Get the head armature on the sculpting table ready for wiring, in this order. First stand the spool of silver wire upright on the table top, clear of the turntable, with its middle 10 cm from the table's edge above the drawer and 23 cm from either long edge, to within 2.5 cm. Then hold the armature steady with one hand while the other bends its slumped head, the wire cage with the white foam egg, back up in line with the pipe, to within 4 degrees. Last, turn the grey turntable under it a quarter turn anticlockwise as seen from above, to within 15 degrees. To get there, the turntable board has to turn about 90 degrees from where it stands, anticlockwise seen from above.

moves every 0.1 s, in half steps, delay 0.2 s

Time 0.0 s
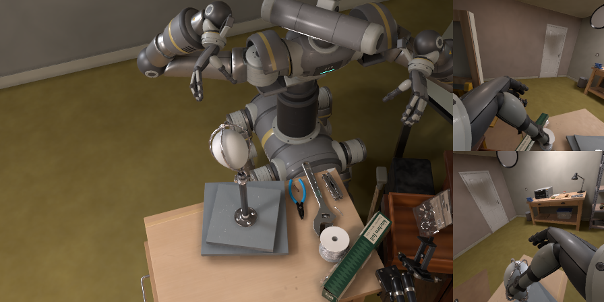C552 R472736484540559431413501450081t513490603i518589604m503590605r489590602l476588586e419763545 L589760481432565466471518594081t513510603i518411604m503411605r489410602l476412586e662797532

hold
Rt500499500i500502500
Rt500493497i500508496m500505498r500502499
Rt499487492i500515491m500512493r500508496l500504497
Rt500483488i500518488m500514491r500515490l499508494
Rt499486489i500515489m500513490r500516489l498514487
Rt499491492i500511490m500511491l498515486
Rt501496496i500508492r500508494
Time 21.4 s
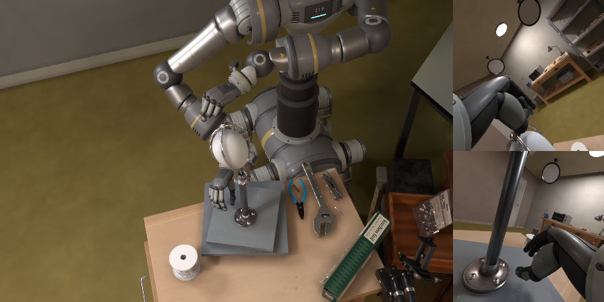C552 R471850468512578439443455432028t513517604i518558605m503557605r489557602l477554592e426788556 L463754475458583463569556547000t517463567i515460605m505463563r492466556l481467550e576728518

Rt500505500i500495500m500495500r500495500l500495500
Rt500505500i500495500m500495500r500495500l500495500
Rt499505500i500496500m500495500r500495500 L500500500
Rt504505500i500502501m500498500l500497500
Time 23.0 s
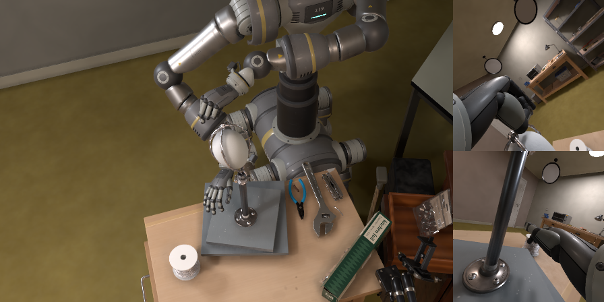C552 R471850468512578439443455432000t549576574i520560596m503579606r487589601l467587584e426788556 L462755475459584463570554546000t517463567i515460605m505463563r492466556l481467550e574726518

Rt490490505l506486466
Rt496497500i500500495m500500494r500501489l503500487
Rt499497501i500501496m500501495l501500495
R500508500t499498500l501501497
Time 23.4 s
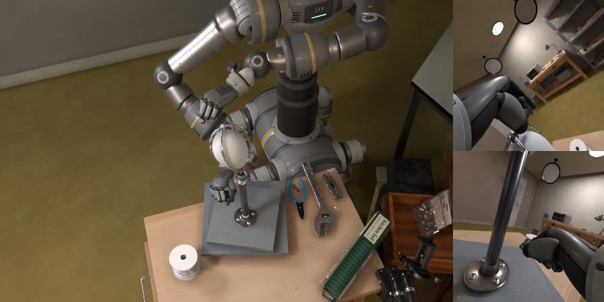C552 R471850468512578439443455432000t530557586i517534557m505533558r492532551l481531550e426788556 L462755475459584463570554546000t517463567i515460605m505463563r492466556l481467550e574726518

R498522501
R498536501l500501499
R498546501
R500546500
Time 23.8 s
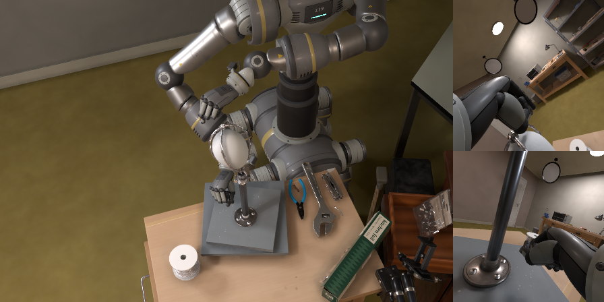C552 R470853468512578439443455432000t529555586i517535553m505534554r492532549l482532546e427789556 L462755475459584463570554546000t517463567i515460605m505463563r492466556l481467550e574726518

R500540500
R500534500 L505504497
R500528500 L515510491
R501526502 L527514486e525526491
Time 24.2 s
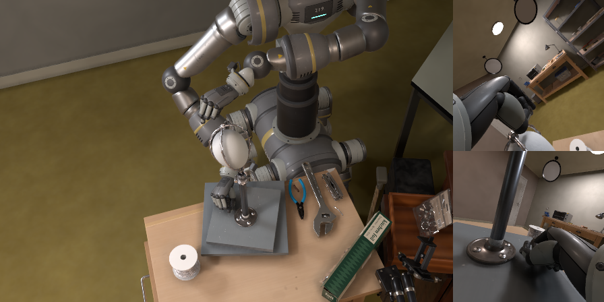C552 R470862468512578439443455432000t529555586i517535553m505534554r492532549l481532546e432795558 L463755474459584463570554546000t517463567i515460605m505463563r492466556l481467550e574726518

R502536503 L529514482e530530491
R502538503 L530510479
L525506480
R503538505r499499502 L523504481
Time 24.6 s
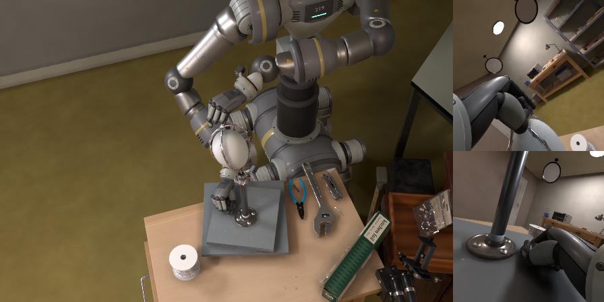C552 R470863468510578439443454432000t530556585i517536553m505534554r492533547l482532545e433797558 L468757472459584463570554546000t517463567i515460605m505463563r492466556l481467550e578730517

Rl500499501 L522500482
L520496483
Rt498497503r499498503 L519496481i500501500
Rr499497504l500498502 L523496476
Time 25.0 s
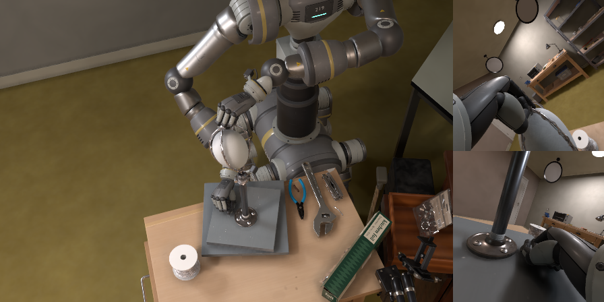C552 R470864468509579440444454431000t530557584i517536553m505534554r492533547l482532545e433797557 L474757470459584464570554546000t517463567i515460605m505463563r492466556l481467550e583730517

L530496472i499501500
Rt498497503 L534496467
Rt497497503 L536496466i499503499
Rt497496503 L534496465
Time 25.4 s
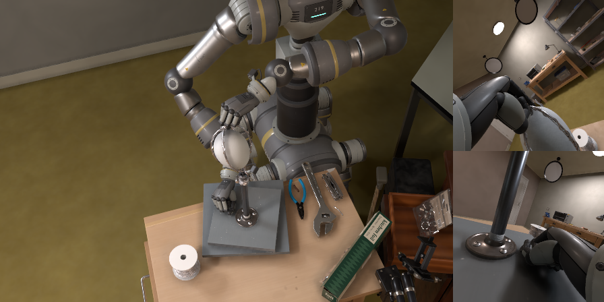C552 R471863467510579440444455431000t530556584i517536553m505534554r492532547l482532545e433797557 L476757469459584464571554545000t517463567i515458605m505463563r492466556l481467550e586730517

Rr498498505l500498502 L534498465
Rt497496504 L534498465i500504499e523504500
Rt496496504r498498505l500499503 L534500465i500504499e523510500
L534502465i500504498e522506501
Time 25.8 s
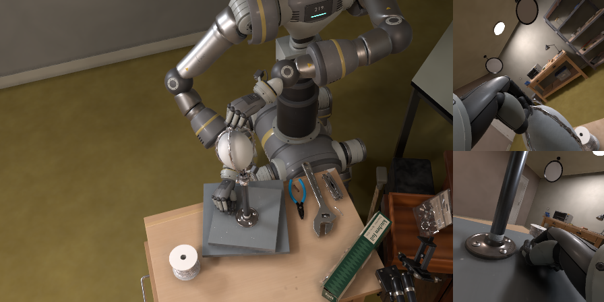C552 R471863467510579440444455431000t530556584i517536553m505534554r492532547l482531545e433798557 L480756467458584464571554545000t517463567i514458605m505463563r492466556l481467550e589729517

Rt496496504r499498506 L533502466e520500502
L528504469
Rt496495504
Rl499499502 Li499502499
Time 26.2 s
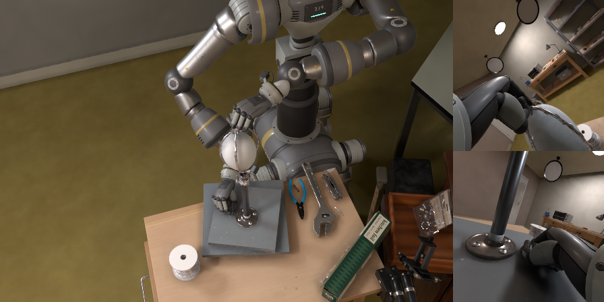C552 R471863467510579440444455431000t529556585i517536553m505534554r492531548l482531545e434798557 L483756465458583464571555545000t517463567i515460605m505463563r492466556l481467550e592730517

Rr499498506
hold
Rt496495505l499500502 L509506480
L499506487
L487506494
R495538508t496494505r499499507 L477506500
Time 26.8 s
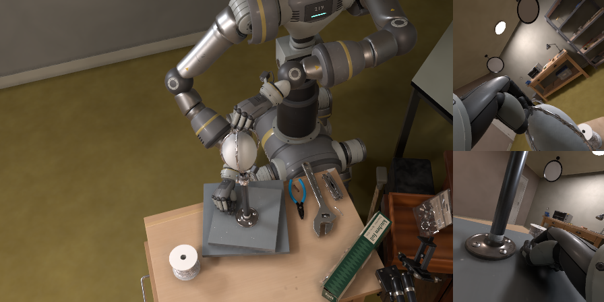C552 R471863467510579440443455431000t529556585i517536553m505534554r492531548l482531546e434798557 L484756465459584464570555545000t517463567i515461604m505463563r492466556l481467550e592730517

L476506503i499501500
Li500499500
hold
Rt496494505 Li499497501
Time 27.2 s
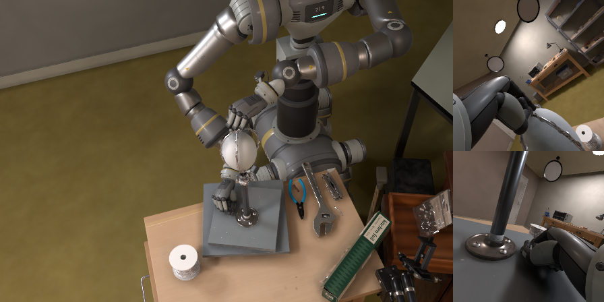C552 R471863467510579440443455431000t529556585i517536553m505534554r491531548l481531546e433797557 L480756466459584463570554546000t517463568i515463604m505463563r492466556l481467550e589732516

L494504494
hold
Rt496493505
L495506491
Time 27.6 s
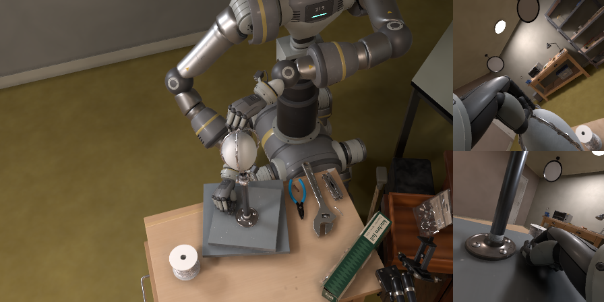C552 R471863467510579440443455431000t529556585i517536553m505534554r491531548l481531546e433797557 L480756466459584463570554546000t517463567i514460605m505463563r492466556l481467550e589732516

L492508491t501499500
Rr500499506 L492508491
hold
hold
Rl499500501 Lt499501501
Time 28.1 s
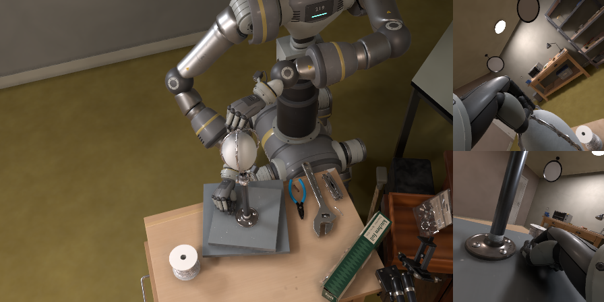C552 R471863467510579440443455431000t529555585i517536553m505534554r491531548l481531546e433797557 L480756466459584463570554546000t518462567i514460605m505463563r492466556l481467550e588732516

Rt496493506 L497506492
L503506489
Rt496492506 L514506484
L521506480t499502501
L522508479
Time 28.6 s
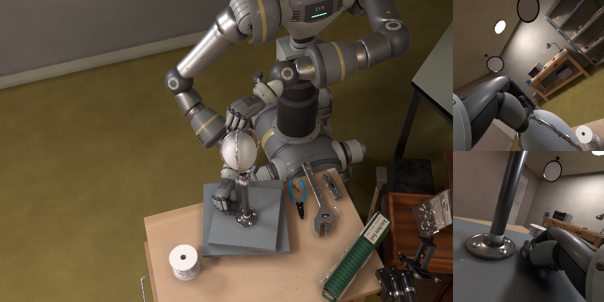C552 R471863467510579439443455431000t529555585i517536553m505534554r492531548l481532546e433797557 L480756465459584463570554546000t518462567i514460605m505463563r492466556l481467550e588732516

L518506480
Rl499499501 L523504476
L526504474t500499500
Rr499499506 L529502470i500501500
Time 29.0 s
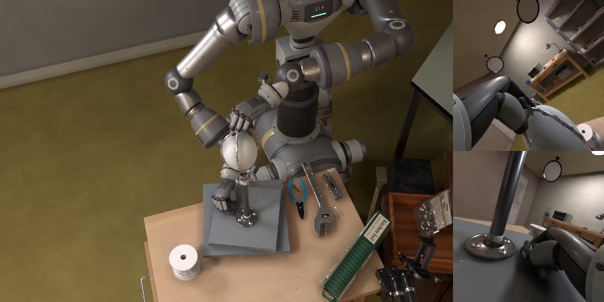C552 R471863467511579439443455431000t529555585i517536553m505534554r492531548l481532546e433798557 L483757465459584464571554545000t517464568i514460605m505463563r492466556l481467550e591732516

L526502470
hold
hold
L505504481i500503499
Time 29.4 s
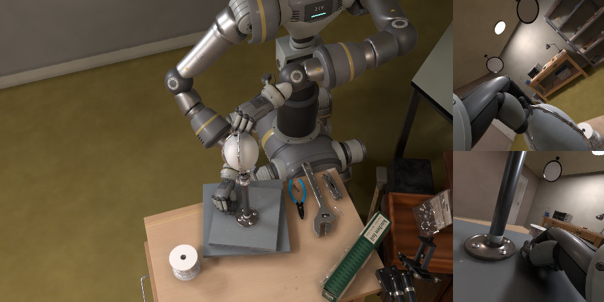C552 R471863467510579439443455431000t529555585i517536553m505534554r492531548l481531546e433798557 L485757464459584464571554545000t517463568i515458605m505463563r492466556l481467550e593731517

R496538509l500500501 L490504487
R495524508e501502502 L478504495
R496506509 L466502507i499500500
R501484509t496492506l499500501 L458484524e472486501
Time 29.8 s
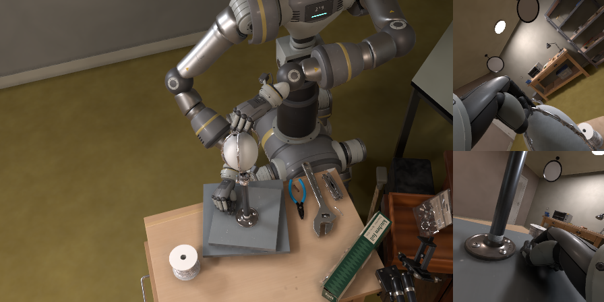C552 R471863467510579440443455431000t529555585i517536553m505534554r492531549l482531546e433797557 L483756464459584463570554546000t517463568i515462604m505463563r492466556l481467550e591732516

R512466512495502496500l500500499 L455466542t501500500i499499500
R536462525491504496500t500498501 L470454561i500499500
R563474541491504496500t503505496r501501496 L492454571
R583494547491504496500t504507495r501500498e540546527 L507464576e517462508
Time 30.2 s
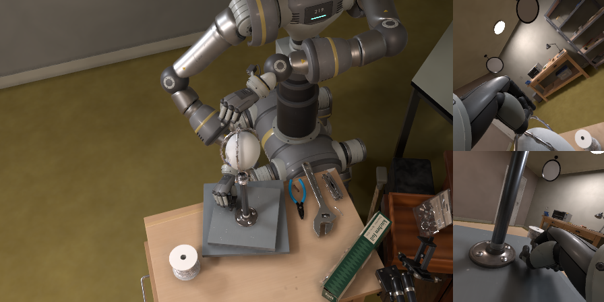C552 R474857471511577438441455433000t525548591i517536553m505534554r491530554l481531546e431795559 L474750472460584463570554546000t518463568i515462604m505463563r492466556l481467550e586728517

R593506544490506495500e557558524 L511476575i499497501e522452512
R598510536492506495500r500501498 L511488564e518464510
R601510529495506496500r500501497 L510496543i500499501e513478506
R597508520496504498500 L505500520i500499500e505486504
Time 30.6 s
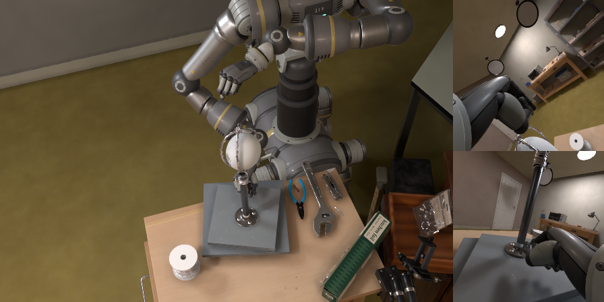C552 R491856479511573433437453438000t529554586i517536553m505534554r492530552l481531546e438803563 L476744487460584463570554546000t518463568i515462604m505463563r492466556l481467550e589721518

R589508515496504498500 Li500499500
R579508514 L500502500
R575508515499502498500 Li500501500
R566512511499504498500
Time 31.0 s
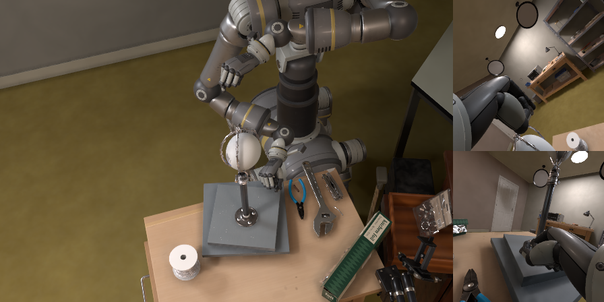C552 R512857483510571430434452442000t529554586i517536553m505534554r492531549l481531546e455815565 L477743491460584463570554546000t518463568i515460604m505463563r492466556l481467550e591718519

R558518511 Li500501500
R546528509500502500500 Li500499500
R533536508500502500500e538510493
R515542505
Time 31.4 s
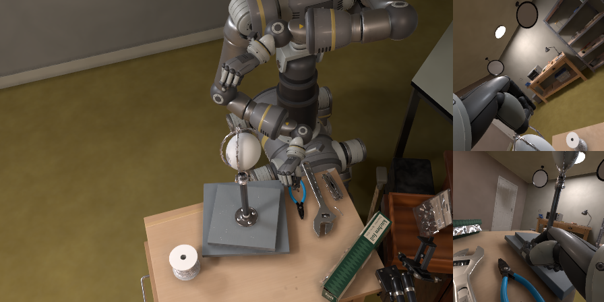C552 R526860486509570429433452444000t529554586i517536553m505534554r492531549l481531546e469821567 L477743491460584463570554546000t518463568i515461604m505463563r492466556l481467550e591718519

R497538502
R483524506 Li500499501
R470510512
R459504525503502501500
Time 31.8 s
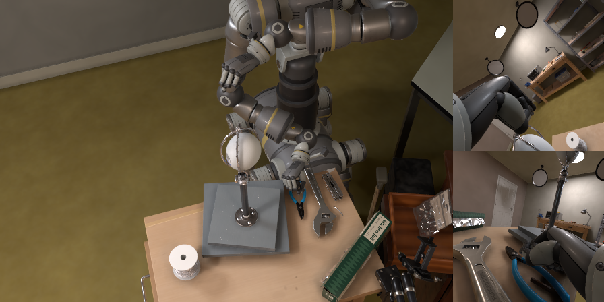C552 R528868487509570429432452444000t529554586i517536553m505534554r492531549l481531546e474823566 L477743491459584463570554546000t518463568i515462604m505463563r492466556l481467550e591718519

R455502537 Li499499500
R450504548503500501500
R442506550503500501500
R434506550504500500500e440472525
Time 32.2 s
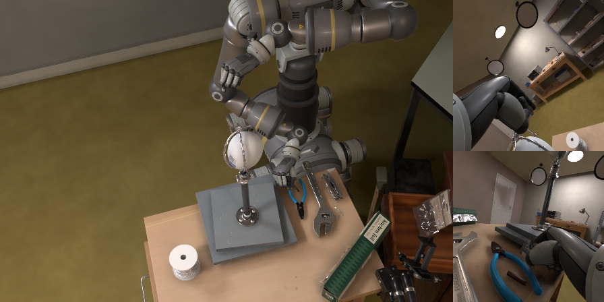C552 R519869493508571430432453444000t529554586i517536553m505534554r492531549l481531546e468821570 L477743491459584463570554546000t518463568i515461604m505463563r492466556l481467550e591718519

R429508549504500500500e438468522
R427510545503500501500e441466522
R426510544503502501500e444466520
R424512540503502501500
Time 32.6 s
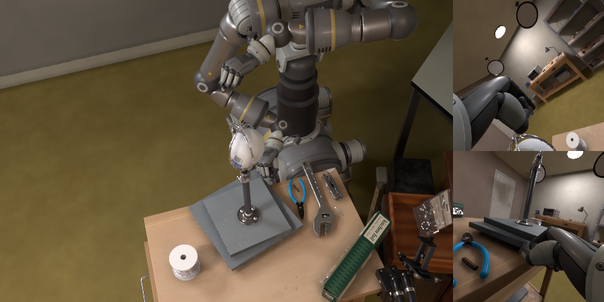C552 R505870504508573432432454443000t529554586i517536553m505534554r492531549l481531546e455815576 L477743491459584463570554546000t518463568i515460604m505463563r492466556l481467550e591718519

R425510535503500501500
R424508526504500502500
R425506516506502501500
R430504505
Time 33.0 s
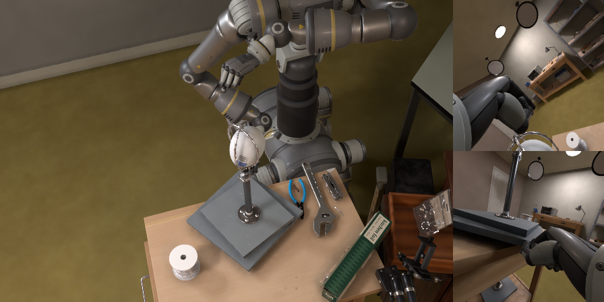C552 R488872513508574434432455442000t529554586i517536553m505534554r492531549l481531546e443807580 L477743491459584463570554546000t518463568i515460604m505463563r492466556l481467550e591718519

R437502497503500501500
R445500491503500501500e470470481
R452500487503502501500
R458500486503502501500
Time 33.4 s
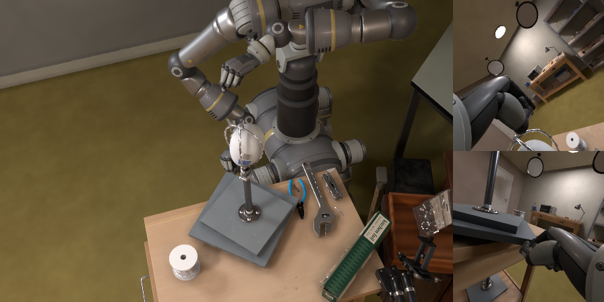C552 R473873513507576436432456441000t529554586i517536553m505534554r492531549l481531546e434799580 L477743491459584463570554546000t518463568i515460604m505463563r492466556l481467550e591718519

R464500487503500501500
R468500487503500501500
R471500487
R473500486
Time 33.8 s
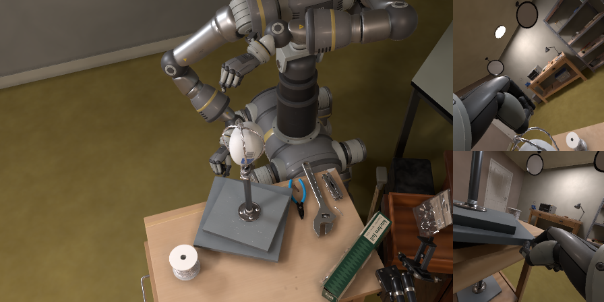C552 R464873511506577437432457441000t529554586i517536553m505534554r492531549l481531546e429794576 L477744491459584463570554546000t518463568i515460604m505463563r492466556l481467550e591718519

R477500486502500499500
R481500488
R484500489
R491500494501500502500
